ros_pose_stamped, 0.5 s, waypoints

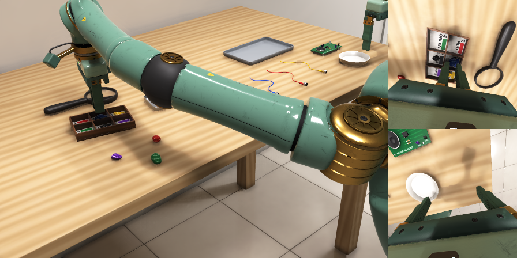R 559 -356 51, 0 0 -100, 0 -100 0, 110. L 717 438 43, 1 -1 -100, 98 -21 1, 15. Camera -201 781 522, 72 -47 -50, -57 -82 -4
right_pose: {position: {x: 0.5585, y: -0.3557, z: 0.0511}, orientation: {x: 1.000, y: 0.000, z: -0.001, w: 0.000}}
right_gripper: {position: 0.1100}
left_pose: {position: {x: 0.7173, y: 0.4381, z: 0.0434}, orientation: {x: 0.776, y: 0.630, z: 0.000, w: 0.006}}
left_gripper: {position: 0.0153}

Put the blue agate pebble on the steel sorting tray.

right_pose: {position: {x: 0.5586, y: -0.3559, z: 0.0508}, orientation: {x: 1.000, y: 0.000, z: -0.001, w: 0.000}}
left_pose: {position: {x: 0.7172, y: 0.4377, z: 0.0277}, orientation: {x: 0.776, y: 0.630, z: 0.000, w: 0.006}}
